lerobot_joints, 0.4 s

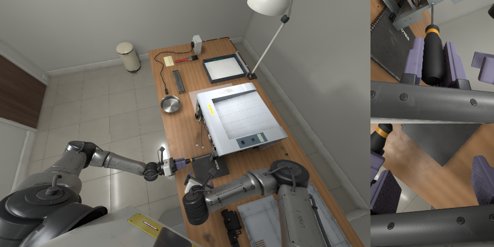R joints 60 14 -119 139 24 -110 130, 232 -40 194, 47 -1 -88, -2 -100 -1, 94. L joints 15 46 -87 111 -108 -36 9, 280 67 129, 62 -78 0, -43 -34 84, 24. Torso joints 461. Base. Head 24 66. Camera 214 25 826, 37 17 -91, 41 -91 0
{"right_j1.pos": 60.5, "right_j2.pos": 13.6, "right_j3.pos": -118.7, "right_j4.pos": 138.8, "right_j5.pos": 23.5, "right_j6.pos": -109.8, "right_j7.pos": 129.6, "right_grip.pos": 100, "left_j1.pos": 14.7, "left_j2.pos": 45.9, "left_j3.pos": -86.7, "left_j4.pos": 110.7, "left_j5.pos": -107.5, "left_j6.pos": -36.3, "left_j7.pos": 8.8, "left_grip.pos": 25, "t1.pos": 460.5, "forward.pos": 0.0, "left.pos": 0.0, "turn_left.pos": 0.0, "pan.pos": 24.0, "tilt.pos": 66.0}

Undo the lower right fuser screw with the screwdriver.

{"right_j1.pos": 60.7, "right_j2.pos": 14.0, "right_j3.pos": -118.7, "right_j4.pos": 138.9, "right_j5.pos": 23.5, "right_j6.pos": -109.7, "right_j7.pos": 129.5, "right_grip.pos": 100, "left_j1.pos": 19.1, "left_j2.pos": 45.3, "left_j3.pos": -91.6, "left_j4.pos": 110.7, "left_j5.pos": -103.5, "left_j6.pos": -39.0, "left_j7.pos": 60.0, "left_grip.pos": 0, "t1.pos": 460.5, "forward.pos": -0.1, "left.pos": 0.2, "turn_left.pos": 0.0, "pan.pos": 23.9, "tilt.pos": 66.0}
